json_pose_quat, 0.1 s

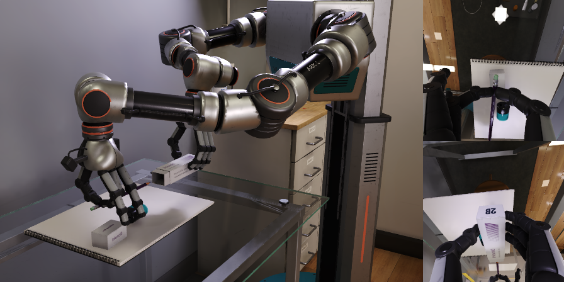R 469 209 116, 18 18 -97, -70 72 0, 37, tips 0 -29 145, 23 26 146, 0 26 147, -23 26 146. L 690 426 105, 0 0 -100, 70 -72 0, 0, tips 0 11 128, 23 -82 143, 0 -7 130, -23 -84 143. Base. Camera 699 1393 513, -23 -93 -27, -97 24 1
{"right": {"position": [0.469, 0.209, 0.116], "rotation": [0.120, -0.374, 0.918, 0.049], "gripper": 0.037, "thumb": [0.000, -0.029, 0.145], "index": [0.023, 0.026, 0.146], "middle": [0.000, 0.026, 0.147], "ring": [-0.023, 0.026, 0.146]}, "left": {"position": [0.690, 0.426, 0.105], "rotation": [0.000, 0.926, 0.377, 0.001], "gripper": 0.000, "thumb": [0.000, 0.011, 0.128], "index": [0.023, -0.082, 0.143], "middle": [0.000, -0.007, 0.130], "ring": [-0.023, -0.084, 0.143]}, "base": [0.000, 0.000, 0.000]}

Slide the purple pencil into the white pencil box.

{"right": {"rotation": [0.120, -0.373, 0.919, 0.050], "gripper": 0.023, "thumb": [0.000, -0.024, 0.143], "index": [0.023, 0.024, 0.146], "middle": [0.000, 0.023, 0.146], "ring": [-0.023, 0.024, 0.146]}, "left": {"position": [0.685, 0.422, 0.104], "thumb": [0.000, 0.009, 0.127], "index": [0.023, -0.083, 0.143], "middle": [0.000, -0.002, 0.128]}}
